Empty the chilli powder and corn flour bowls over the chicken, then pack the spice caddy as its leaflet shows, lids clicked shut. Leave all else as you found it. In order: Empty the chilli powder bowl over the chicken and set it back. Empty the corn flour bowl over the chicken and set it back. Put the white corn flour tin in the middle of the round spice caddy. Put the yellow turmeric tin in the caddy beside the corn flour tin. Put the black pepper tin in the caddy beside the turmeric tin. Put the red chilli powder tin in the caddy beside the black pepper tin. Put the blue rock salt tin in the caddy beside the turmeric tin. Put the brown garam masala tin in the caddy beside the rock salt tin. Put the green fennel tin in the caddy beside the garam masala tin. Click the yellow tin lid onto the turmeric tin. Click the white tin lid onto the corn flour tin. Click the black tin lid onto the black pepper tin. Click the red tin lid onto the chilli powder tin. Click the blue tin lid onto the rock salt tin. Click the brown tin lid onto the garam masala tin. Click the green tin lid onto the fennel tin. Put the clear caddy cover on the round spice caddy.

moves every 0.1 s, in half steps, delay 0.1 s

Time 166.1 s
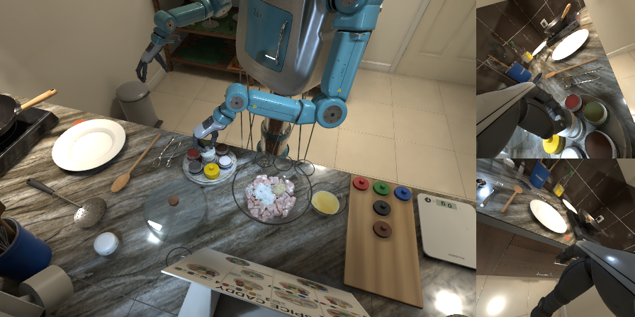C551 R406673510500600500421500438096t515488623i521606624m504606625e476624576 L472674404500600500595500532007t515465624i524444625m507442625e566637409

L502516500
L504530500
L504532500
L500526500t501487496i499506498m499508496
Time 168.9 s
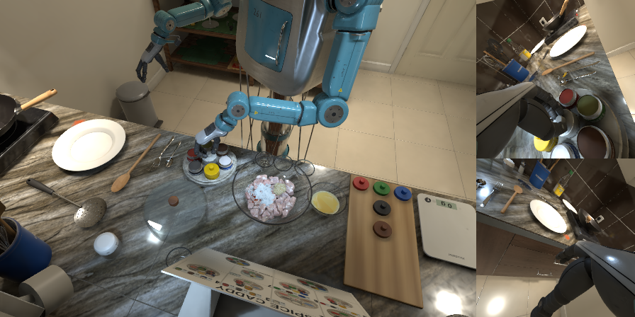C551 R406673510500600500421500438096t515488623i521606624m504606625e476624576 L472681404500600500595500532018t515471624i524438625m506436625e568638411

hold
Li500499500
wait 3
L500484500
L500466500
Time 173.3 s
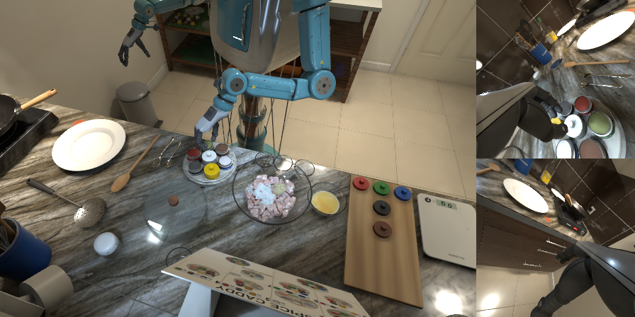C551 R378673542500600500422500438096t515488623i521606624m504606625e448624608 L478668402500600500570500571022t515472624i523435625m506435625e566633437

L587504432500464498500
L588504436498462498500
L588504438498462498500
L590502440500462500500
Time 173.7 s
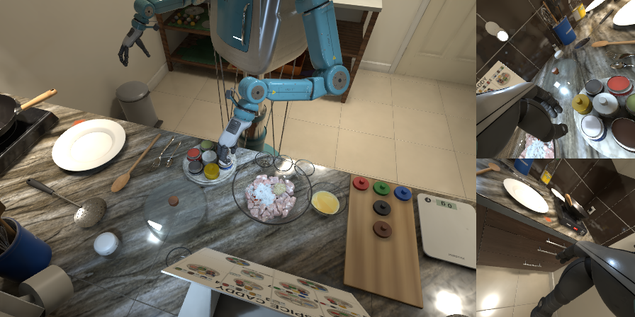C551 R378673542500600500422500438096t515488623i521606624m504606625e448624608 L496669388500600500548500588022t515472624i523435625m506435625e576630439

L593504443500462500500e539486509
L595504447500462498500
L595502447498462498500
L596502451498462498500
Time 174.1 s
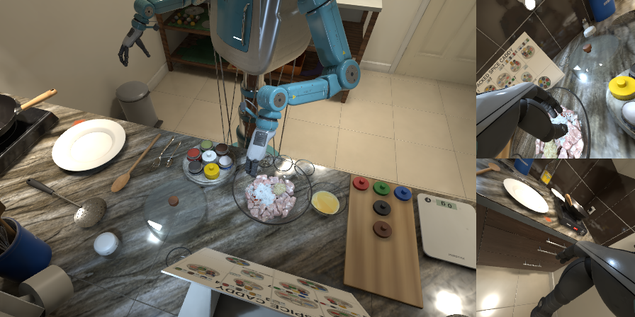C551 R378673542500600500422500438096t515488623i521606624m504606625e448624608 L516669376500600501522499597022t515472624i523435625m506435625e583628441

L598504457500462500500
L599504461500462500500
L601504462500462498500
L603504464500464498500
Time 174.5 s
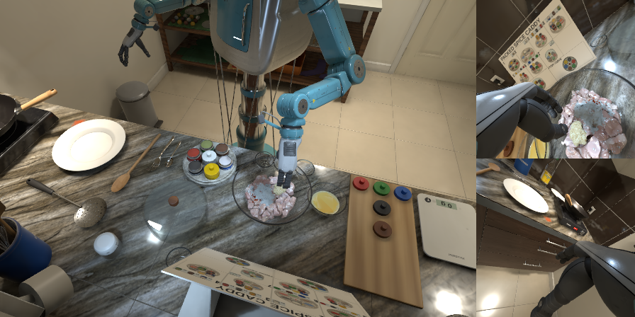C551 R378673542500600500422500438096t515488623i521606624m504606625e448624608 L537670367499600500495500600022t515472624i523435625m506435625e587626444

L604506468498464498500e519490510
L606506472498464498500
L606504474500462500500
L605506478500464500500
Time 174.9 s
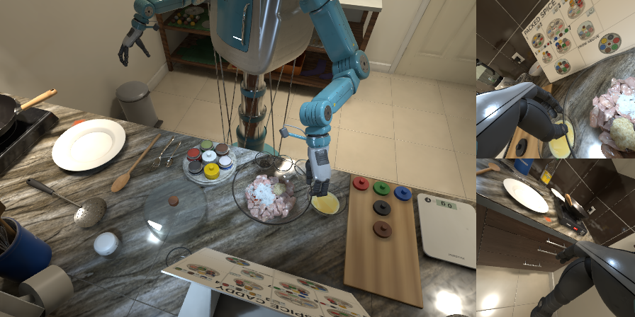C551 R378673542500600500422500438096t515488623i521606624m504606625e448624608 L559671360500600500468500595022t515472624i523435625m506435625e591625446

L607508482500466498500
L608508487498466498500
L610508491498466498500
L610510493500468500500e514488500
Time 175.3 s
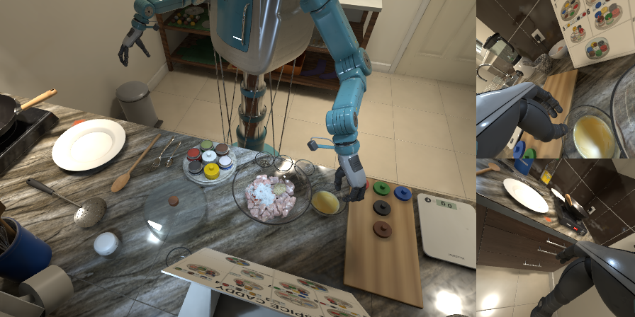C551 R378673542500600500422500438096t515488623i521606624m504606625e448624608 L582673357500600500445500584022t515472624i523435625m506435625e592624448

L607512494500468500500e515486496
L607516498500470498500
L600520502500474498500
L576524503498480498500
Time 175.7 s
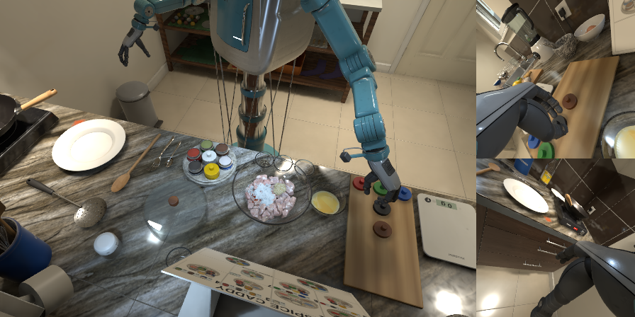C551 R378673542500600500422500438096t515488623i521606624m504606625e448624608 L605676356499600501428499569022t515472624i523435625m506435625e595621446

L546526501498486498500
L520518500
L506506501
hold
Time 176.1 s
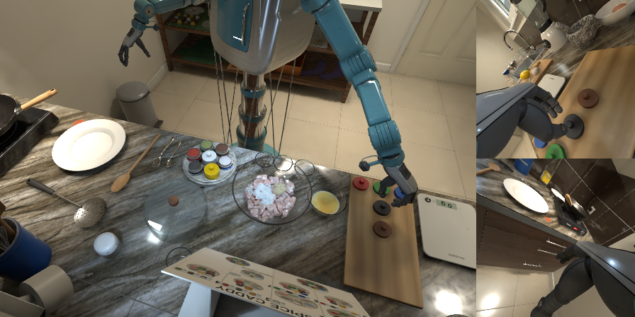C551 R378673542500600500422500438096t515488623i521606624m504606625e448624608 L614680357500600500422500563022t515472624i523435625m506435625e594622445

hold
hold
L498520498
L498540498
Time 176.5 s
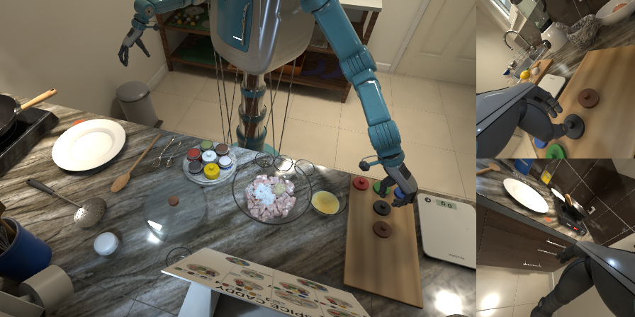C551 R378673542500600500422500438096t515488623i521606624m504606625e448624608 L614680357500600500422500563022t515472624i523435625m506435625e594622445

L498546500
L500540500
L500524500
L500508500
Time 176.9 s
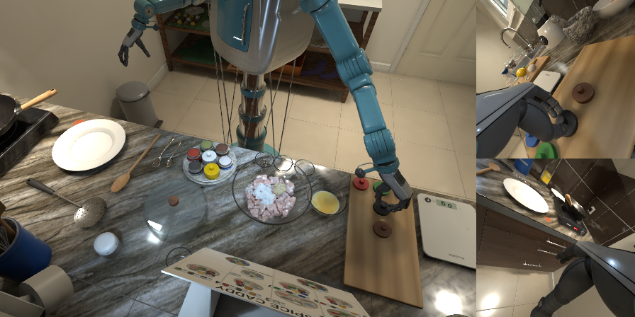C551 R378673542500600500422500438096t515488623i521606624m504606625e448624608 L614689357500600500422500563022t515472624i523435625m506435625e591624444

hold
Lt500497500i500502500m500503500
Lt500495500i500504500m500505500
L500502500
Lt500495500i500504500m500505500
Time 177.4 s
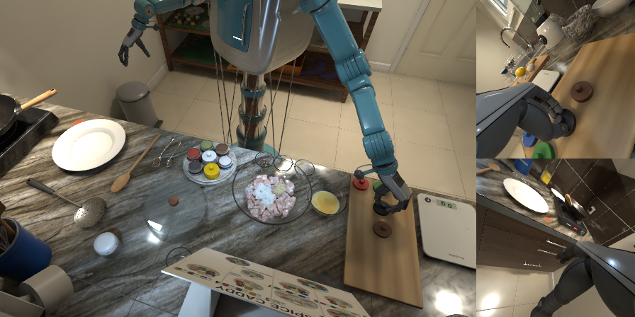C551 R378673542500600500422500438096t515488623i521606624m504606625e448624608 L613689357500600500423500563017t515469624i523437625m506438625e591624444

Lt500495500i500504500m500505500
Lt500495500i500504500m500505500
Lt500494500i500504500m500500499
Lt500498499i500504500m500499499
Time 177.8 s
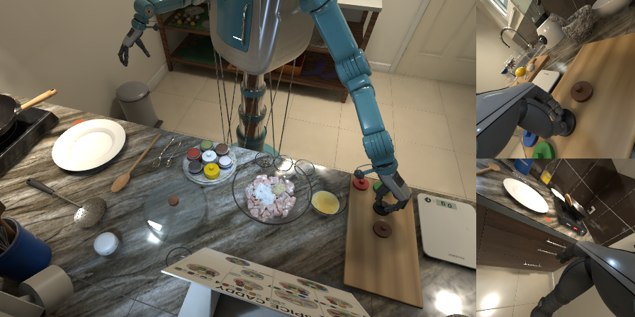C551 R378673542500600500422500438096t515488623i521606624m504606625e448624608 L613689357500600500423500563010t515467625i523441625m507442626e591624444

Lt500496499i501500500m500502499
Lt501490497i500502499m500506499
Lt502484495i499505498m499508498
Lt502481493i498507497m499509496
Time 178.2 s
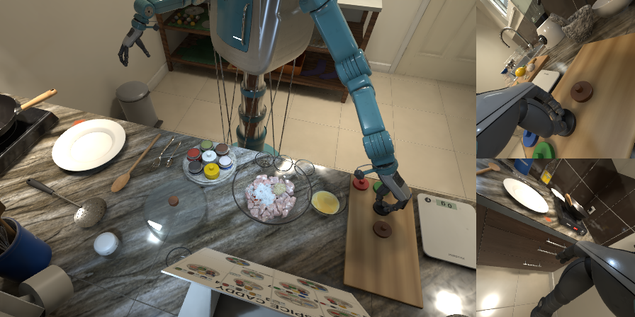C551 R378673542500600500422500438096t515488623i521606624m504606625e448624608 L613689357500600500422500563008t515466625i524443625m507442626e591624444

Lt502482494
hold
hold
L500490500
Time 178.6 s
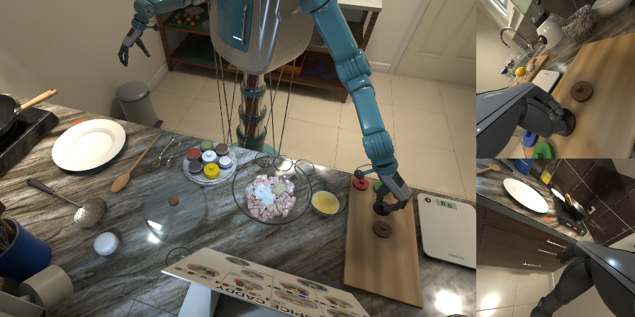C551 R378673542500600500422500438096t515488623i521606624m504606625e448624608 L613689357500600500423500563007t515465625i524443625m506443625e591624444

L498476500
L484454502500506500500
L465438508500514500500
L440436517500520500500e523494531
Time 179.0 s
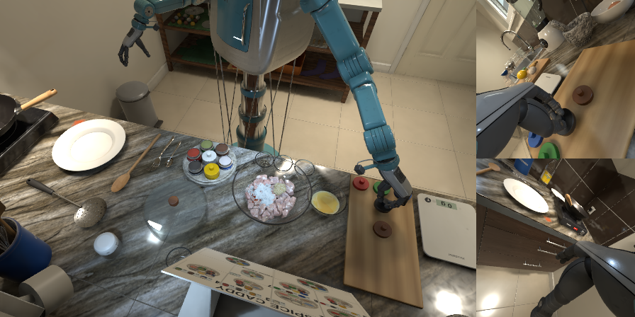C551 R378673542500600500422500438096t515488623i521606624m504606625e448624608 L610681357500600500426500567007t515464624i524443625m506443625e594623447

L419446523500522500500e517498530
L405460523502524500500e507504523
L396470524502524502500e500508518
L392478526502526502500e494508513
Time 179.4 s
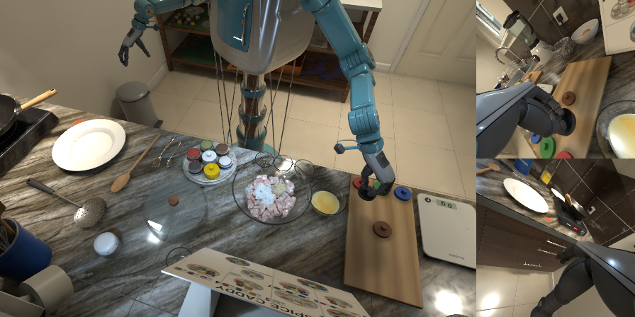C551 R378673542500600500422500438096t515488623i521606624m504606625e448624608 L591671362500600500438501578007t515464624i524443625m506443625e596623453

L392484528502528500500e493508509
L392488528502528500500e490508503
L392492526500528500500e488510499
L392494526500530502500t501484494i499507497e487510494
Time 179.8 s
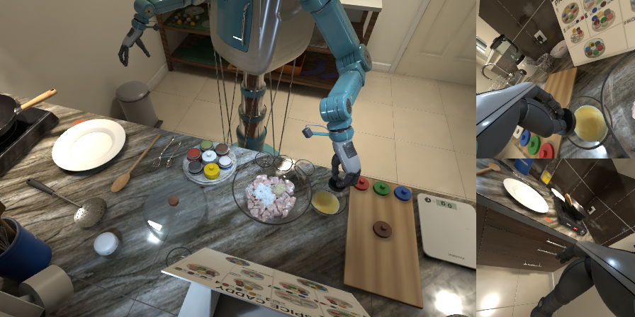C551 R378673542500600500422500438096t515488623i521606624m504606625e448624608 L568668368501600500455501589007t515464624i524443625m506443625e593625454

L392494526502530502500e483510490
L392494526502530502500e480510484
L394498526500530500500e476510481
L394500526500530500500e472512479
